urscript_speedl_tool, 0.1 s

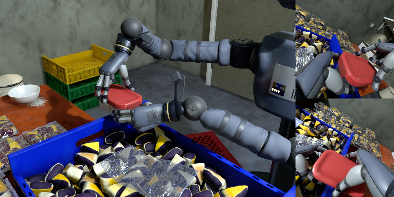R -104 418 876, 12 98 -13, -77 1 -64, 96, tips 15 -11 122, 24 105 125, 7 102 125, -10 40 59, -21 40 54. L -74 458 837, -62 31 72, 76 0 65, 71, tips 15 -2 124, 24 -89 125, 6 -88 125, -10 -43 56, -22 -42 50. Camera 1352, -1 44 90, 100 1 0

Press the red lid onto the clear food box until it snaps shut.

speedl(in_tool([0.001, -0.001, -0.006, 0.00, 0.00, 0.00]), a=5) # right
rq_move(33) # right
set_thumb([0.000, 0.000, 0.000]) # right
set_index([0.000, 0.000, 0.000]) # right
set_middle([0.000, 0.000, 0.000]) # right
set_ring([0.000, 0.000, 0.000]) # right
set_little([0.000, 0.000, 0.000]) # right
speedl(in_tool([0.000, 0.000, 0.000, 0.00, 0.00, 0.00]), a=5) # left
rq_move(106) # left
set_thumb([0.000, 0.000, 0.000]) # left
set_index([0.000, 0.000, 0.000]) # left
set_middle([0.000, 0.000, 0.000]) # left
set_ring([0.000, 0.000, 0.000]) # left
set_little([0.000, 0.000, 0.000]) # left
